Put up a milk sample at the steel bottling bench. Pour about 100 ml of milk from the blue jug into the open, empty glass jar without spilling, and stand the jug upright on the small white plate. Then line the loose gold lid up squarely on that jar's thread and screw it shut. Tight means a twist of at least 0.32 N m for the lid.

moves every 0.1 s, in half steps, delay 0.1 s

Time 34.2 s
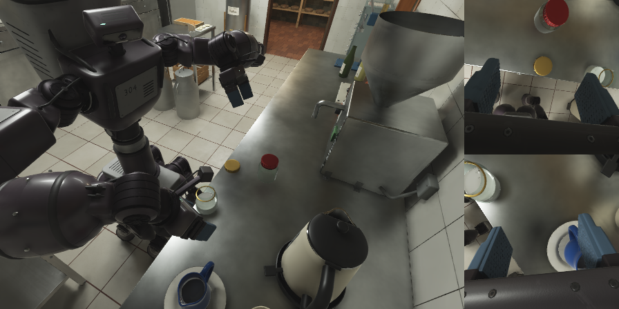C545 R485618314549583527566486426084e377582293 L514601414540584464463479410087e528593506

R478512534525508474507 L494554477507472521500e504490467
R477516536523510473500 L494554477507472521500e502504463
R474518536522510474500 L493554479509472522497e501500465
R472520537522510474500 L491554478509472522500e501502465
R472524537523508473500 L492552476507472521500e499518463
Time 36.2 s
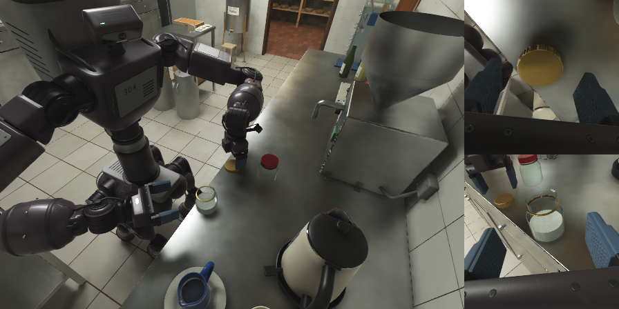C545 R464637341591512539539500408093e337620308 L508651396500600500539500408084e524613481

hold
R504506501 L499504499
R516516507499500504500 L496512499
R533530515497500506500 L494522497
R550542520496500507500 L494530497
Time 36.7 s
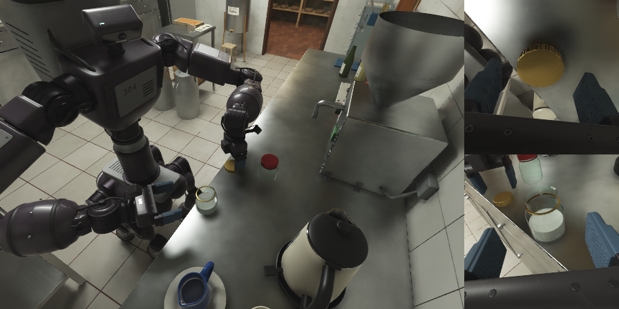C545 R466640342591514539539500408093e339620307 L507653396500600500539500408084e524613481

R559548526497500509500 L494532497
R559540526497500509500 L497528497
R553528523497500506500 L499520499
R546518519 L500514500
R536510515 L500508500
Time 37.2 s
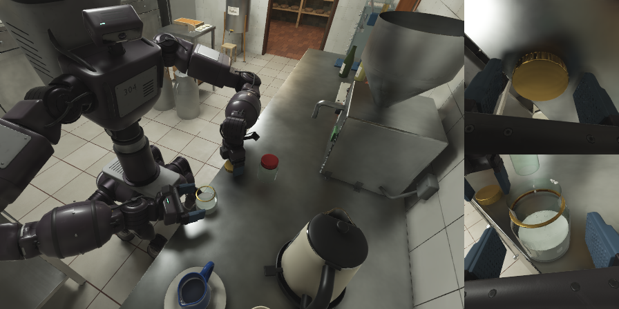C545 R481650349590520539540500408093e361617299 L506660395500600500539500408084e523617481

R524506509
R513502507
hold
hold
R500500500499502501460 L500500500500498500460
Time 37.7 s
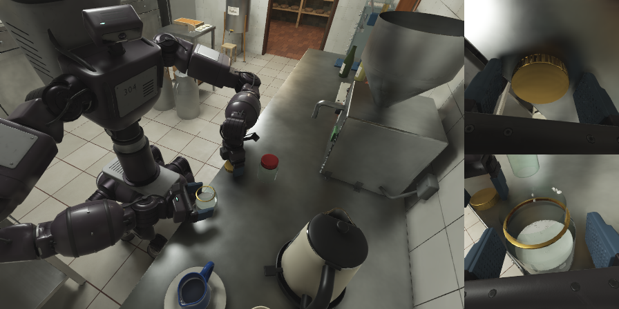C545 R486651351590520539540500408093e369616297 L506661395500600500539500408084e523617481

R500500500500502500460 L500500500500498500460
R500500500500500500460 L500500500500500500460
hold
L500500500500500500460
R500500500500500500460 L500500500500500500460
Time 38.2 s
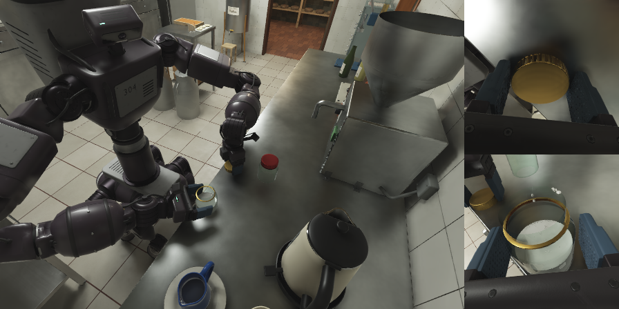C545 R486651351590521538539500408072e369615297 L506661395500600500540500408061e523618481

R500500500500500500490 L500500500500500500490
R500500500500500500490 L500500500500500500490
R500500500500500500490 L500498500500500500490
L500488500
L500472500
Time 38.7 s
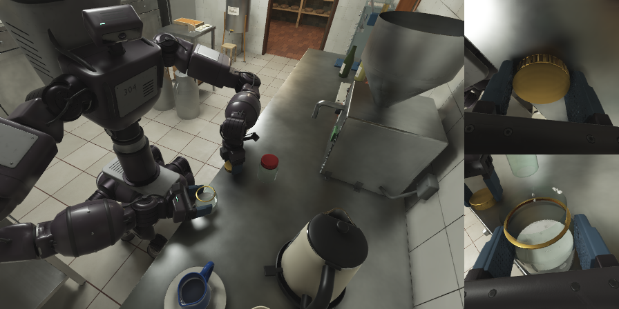C545 R486651351590521538539500408069e369615297 L506660395500600500540500408060e523618481

L500446500
L499422499
L493414482500494500500
L484420465500486500500e509434456
L472440440500478500500e500436434
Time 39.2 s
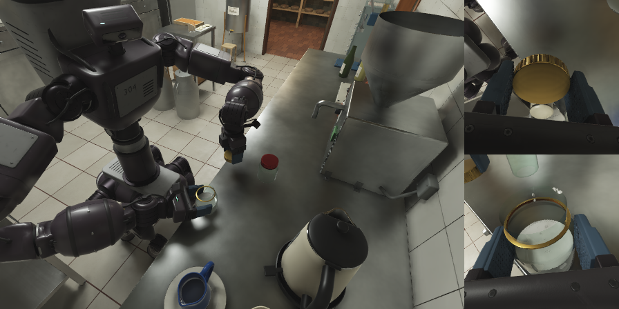C545 R486651351590521538539500408069e369615297 L505643393500600500543500410060e525610478

L462462419500470500500
L456482408500466500500
L457486406500466500500
L457488406497466500500
L456488405497466500500
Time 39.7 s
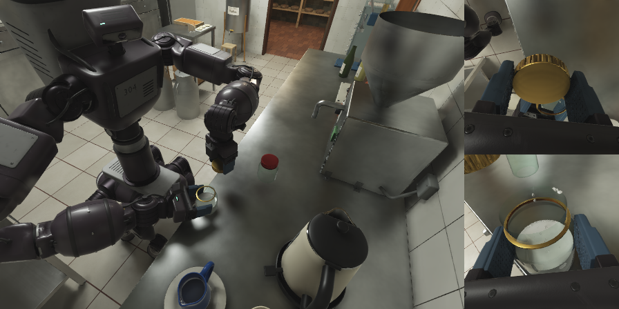C545 R486651351590521538539500408069e369615297 L494634370500600501567501426060e520600455

L460490412499468499500
L467494424499474499500
L478502448499482499500
L488508472499488499500
L496508490
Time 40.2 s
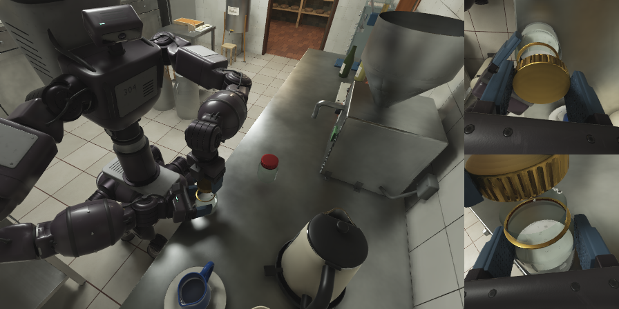C545 R486651351590521538539500408069e369615297 L485633351500600501582500443060e508597435

L500504497
hold
L500500500
hold
L499502501
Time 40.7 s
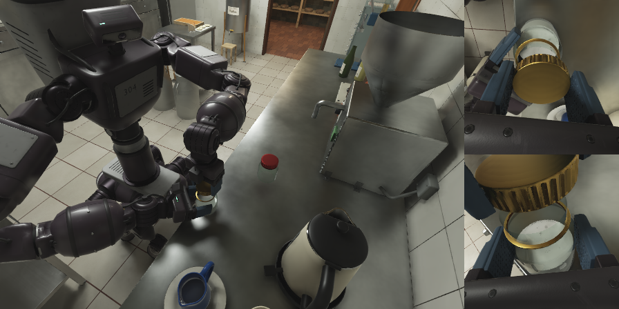C545 R486651351590521538539500408069e369615297 L485634350500600500583500445060e507598434

L497506503
L496510504
L496510504
L496510501
L497510500
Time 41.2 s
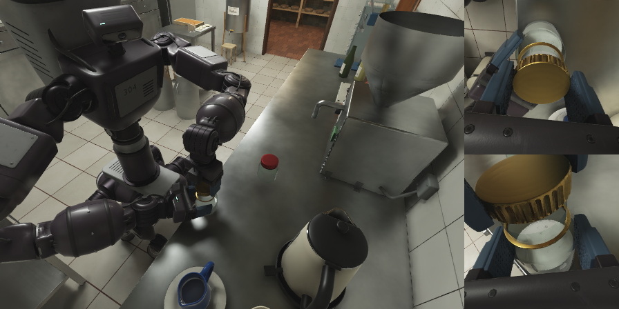C545 R486651351590521538539500408069e369615297 L484636351500600500583500445060e507599434

L500512500
L500512500
L500510500
L500510500
L500512500
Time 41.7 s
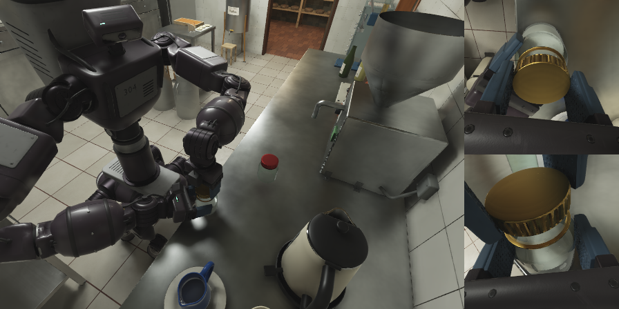C545 R486651351590521538539500408069e369616297 L484639351500600500583500445060e507601435

L500512500
L500512500
L500512500
R500500500 L500500500
hold
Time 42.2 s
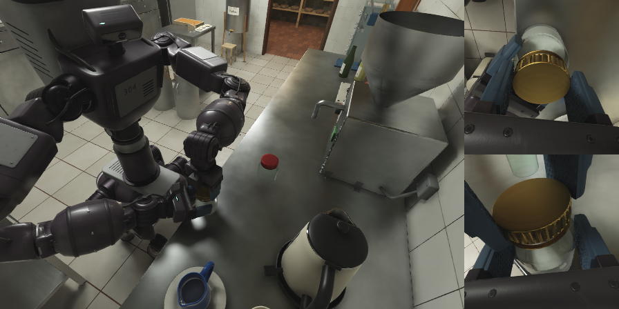C545 R486651351590521538539499408069e369615297 L484641351500600500583500444060e507602435

hold
hold
hold
hold
L501500501500516500500
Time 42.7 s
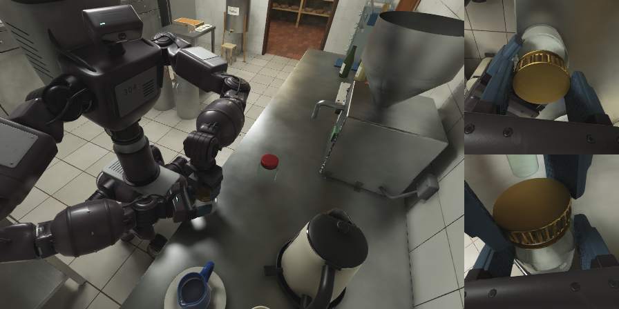C545 R486651351590521538539499408069e369615297 L484641351500600500583500445060e507602435

L501500501500536500500
L500500500500562500500
L500500500500586500500
L500500500500596500500
L500500500501598499500
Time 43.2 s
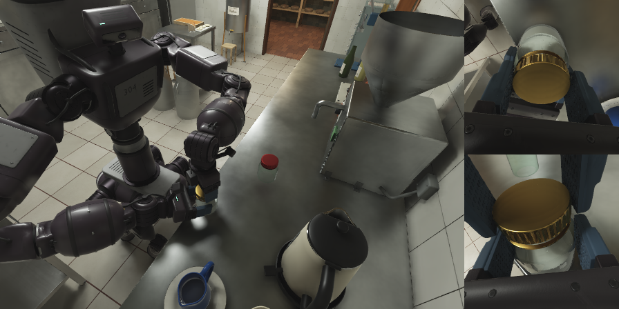C545 R486651352590521538539499408069e370615297 L484641351500600500544500410060e507600435

L500500500501600499500
L500500500503600500500
L501500501503598500500
L500500503503598500500
L500500503501598499500
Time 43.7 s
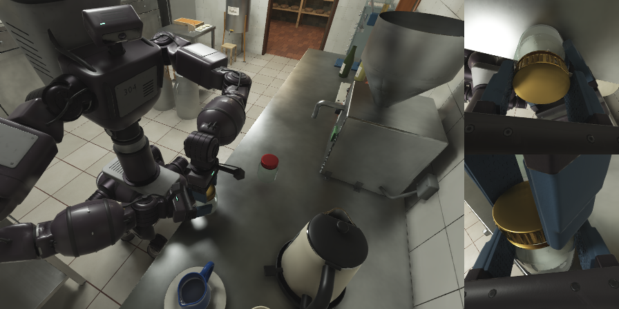C545 R486651352590521538539500408069e369616297 L484641351500600500454500411060e508597435

L500500503501598499500
L500500503503598500500
L501500501504600499500
L501500501504600499500
L500500503503598497500
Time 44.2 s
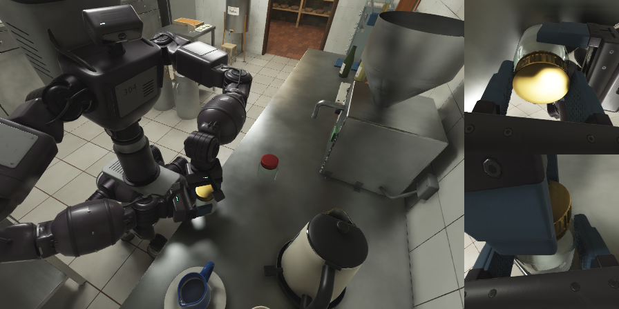C545 R486651352590521538539500408069e370616297 L484641351500600499401499484060e508594435

L500500503501598499500
L500500503501592499500
L501500501503558497500
hold
L503500503501502499500
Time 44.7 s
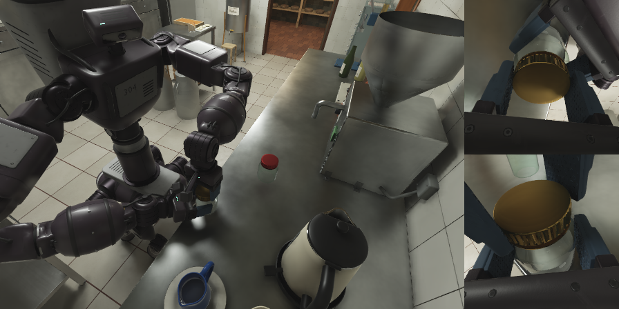C545 R486651352590520538539499408069e370616297 L484641351500600499415500553060e509592435

L503500503
L500500500500500500500
hold
hold
hold
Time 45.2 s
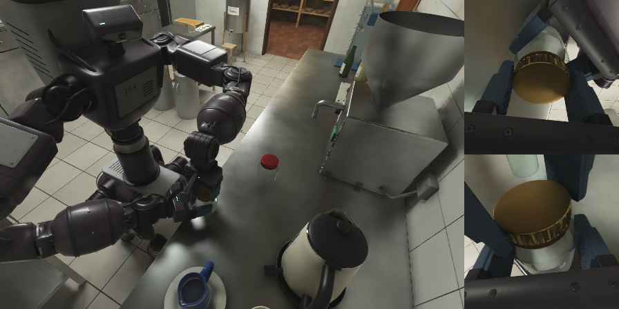C545 R486651352590521538539499408069e370615297 L484641351499600499415500553060e508593435

L500500500
hold
hold
hold
L500500500500500500510
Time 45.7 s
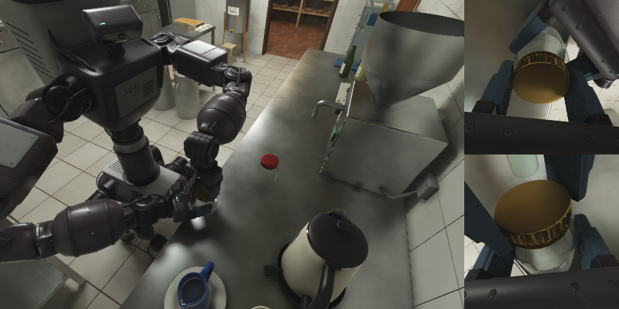C545 R486651352590521538539499408069e370615297 L484641350499600499415500553060e508593435

L500500500500500500509
hold
hold
hold
L501500501501474499500
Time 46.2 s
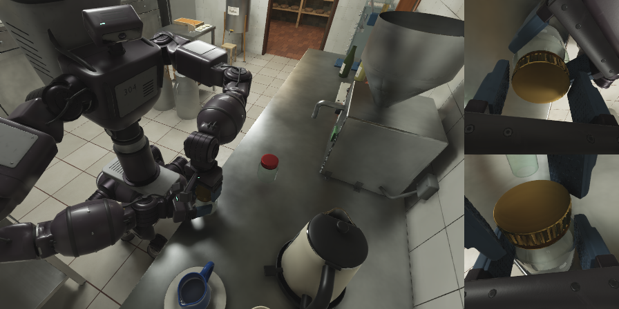C545 R486651351590521538539500408069e370615297 L484641351499600499415500553069e508593435

L503500503501434499500
L501500501499410499500
L501500501499404499500
L500500500500404500500
L500500500499404501500
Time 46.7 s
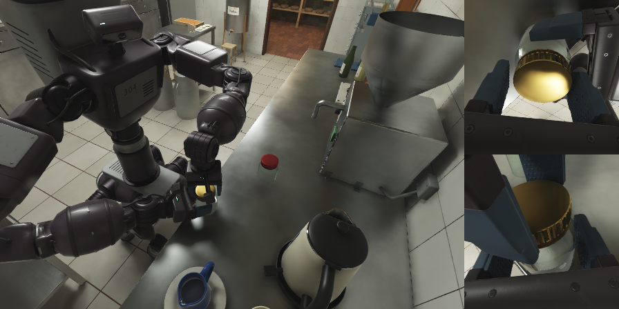C545 R486651351590521538539500408069e370615297 L484641351500600500401500488069e508593435

L500500500497404500500
L501500501499404499500
L500500500500404500500
L499500499500404500500
L500500500500430500500e497512500
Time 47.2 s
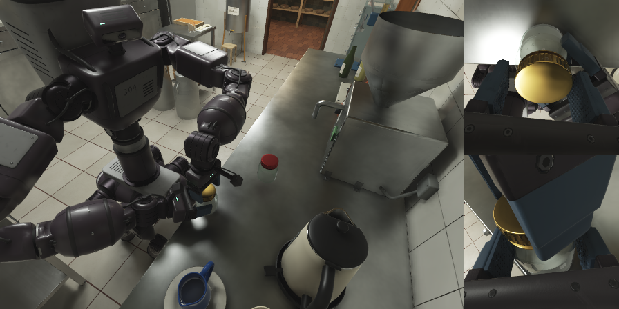C545 R486651351590521538539500408069e370615297 L484641351500600500449500414069e508594435

L500500500500468500500
hold
L500500500500500500460
L500500500500502500460
L500500500500502500460
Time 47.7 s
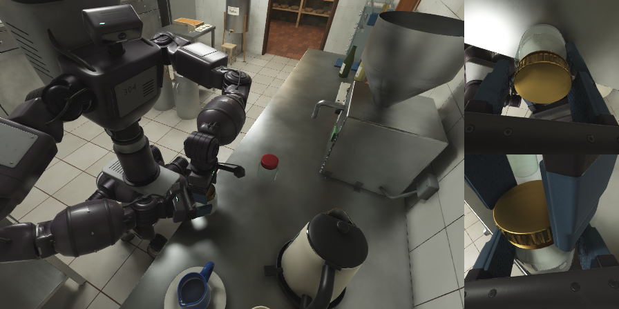C545 R486651351590521538539500408069e369615297 L484641351500600500470500405069e508596435

L500500500500500500500
L501500501500500500460
L501500501500500500490
L501500501500500500490
L501500501500522500490
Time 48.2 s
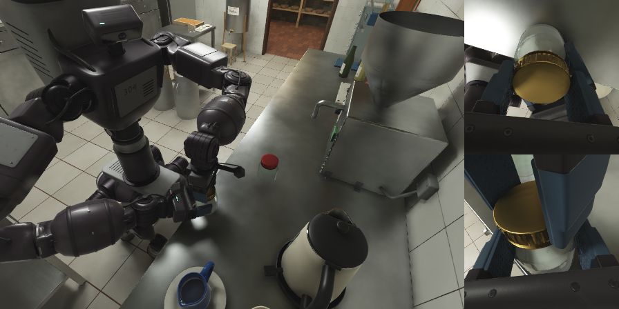C545 R486651352590521538539500408069e370615297 L484641351500600500469500405060e508596435

L501500501500556500500
L501500501501580499500
L500500503501586499500
L500500503501586499500
L501500501503588500500
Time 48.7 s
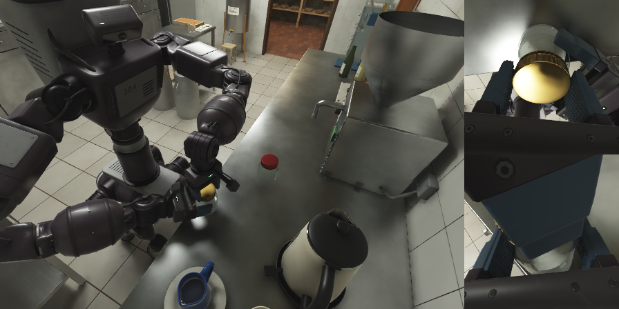C545 R486651352590521538539499408069e370615297 L484641351500600499422500438060e508595435

L501502501503588500500
L501500501501588499500
L500500503501580499500
L501500501503566500500
L501500501503554500500
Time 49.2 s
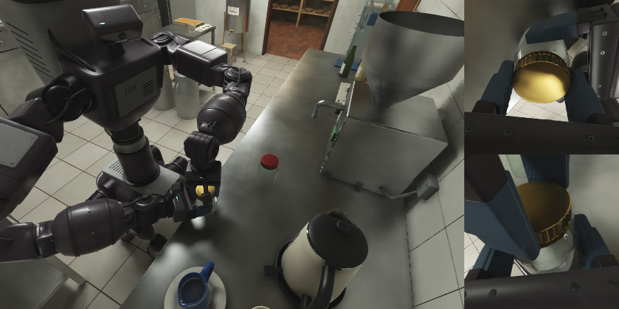C545 R486651352590521538539500408069e370615297 L484641351500600499400500509060e508593435

L500500503501548499500
L500500503501534499500
hold
hold
L500500503501506499500
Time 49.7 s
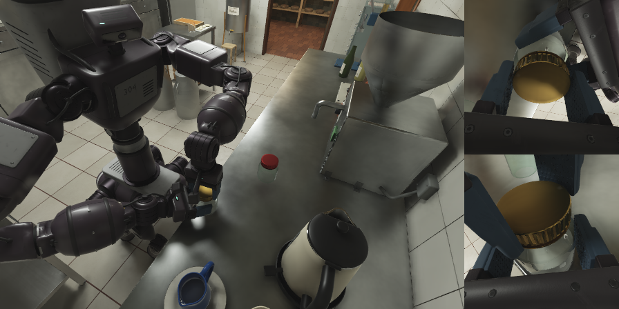C545 R486651352591521537538499407069e370615297 L484641351500600499406500535060e508592435

hold
hold
hold
hold
L500500500500500500500
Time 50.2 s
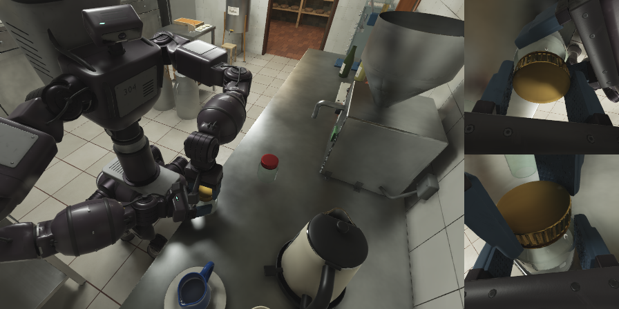C545 R486651352591521537538499407069e370615297 L484641351500600499406500535060e508592435

hold
hold
hold
L500500500500500500500
hold
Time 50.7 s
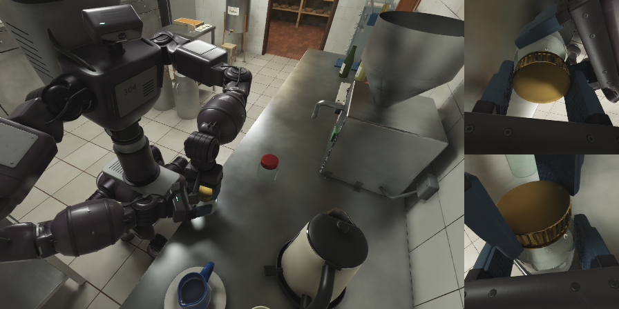C545 R486651351590521538539499408069e370615297 L484641351499600499406500534060e508592435

hold
hold
L500500500500500500520
hold
hold
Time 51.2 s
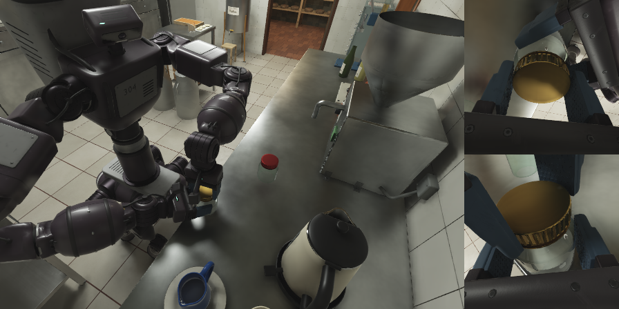C545 R486651351590521538539500408069e370615297 L484642350499600499406500534061e508592435

hold
R500500500500500500525
L501492501501504499500
L500480503501508499500
R491498497 L499458504496504499500
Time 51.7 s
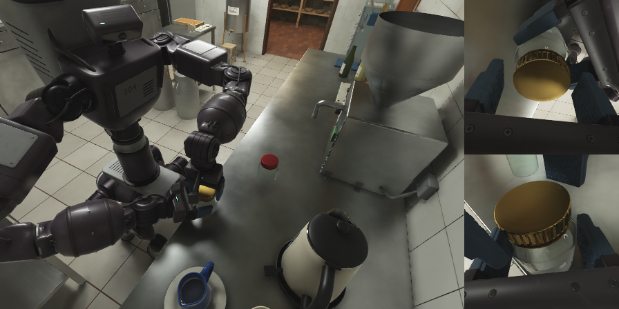C545 R486651351590521538539500408082e370615297 L484640351500600500407500536080e508592435

R477498492 L497436506487502496500
R460494484 L499434507481500493500
R443488476 L496450507477500492500
R434482473 L496460507476500491500
R434472473 L497464509474500492500
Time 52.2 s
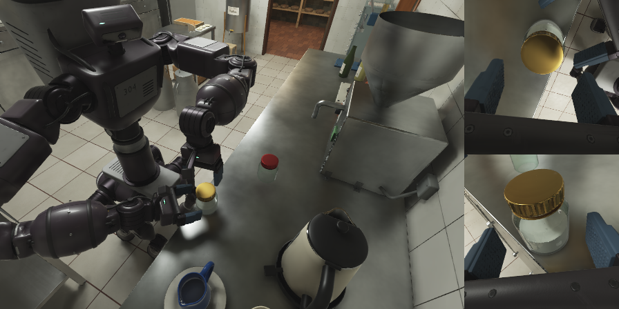C545 R476649347590521538539500408094e359615299 L483626352505599485407511536080e512585440

R442466477 L497464509473500491500
R459472485499498499500 L497468509474500492500
R476482491 L497472506477500492500
R491492495 L500482506486500495500
L500488503491500497500
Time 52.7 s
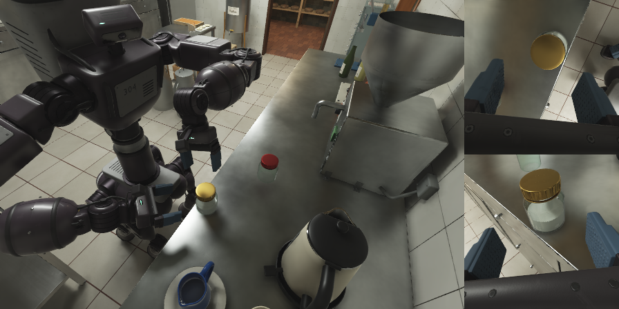C545 R464642342590521539540499408094e341613304 L483617354513592463409526532080e517581448

L500494500
R500500500
hold
hold
hold
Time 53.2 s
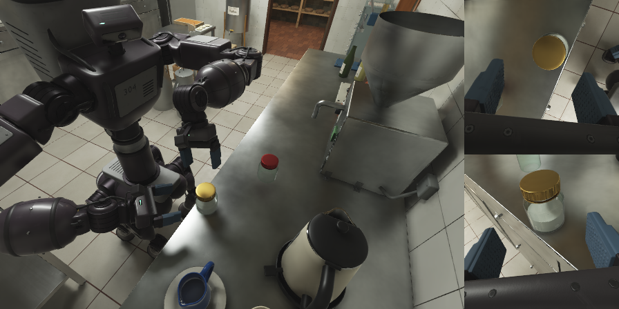C545 R464642342590521539540499408094e340613304 L483616355514591460409527531080e518581449

hold
hold
hold
hold
hold
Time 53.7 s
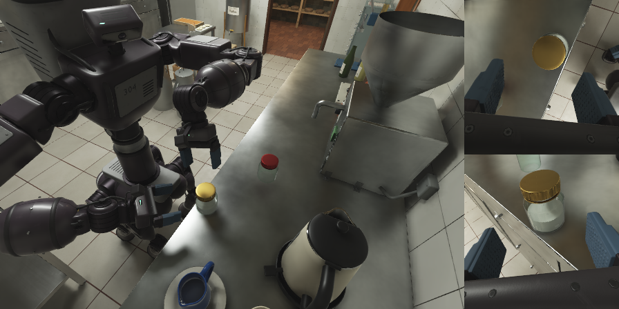C545 R464642342590521539540499408094e340613304 L483616355514591460409527531080e518581449

hold
hold
hold
hold
hold
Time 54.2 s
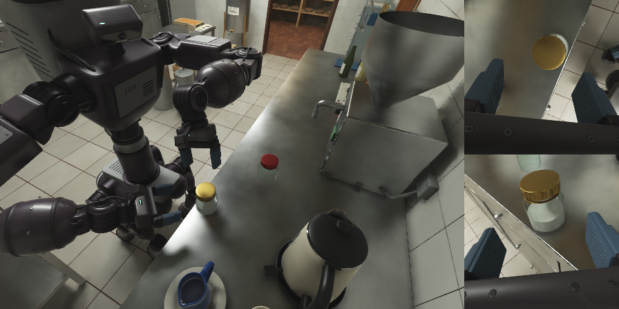C545 R464642342590521539540499408094e340613304 L483616355514591460409527531080e518581449

hold
hold
hold
hold
hold
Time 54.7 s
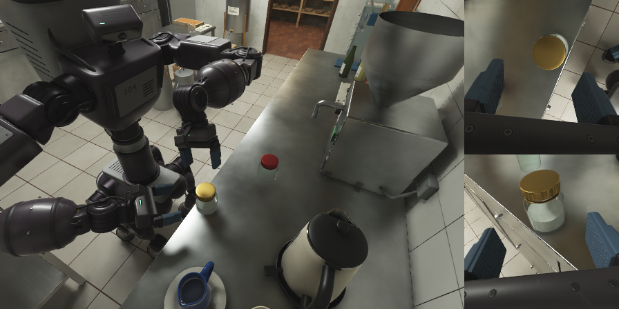C545 R464642342590521539540499408094e340613304 L483616355514591460409527531080e518581449

done
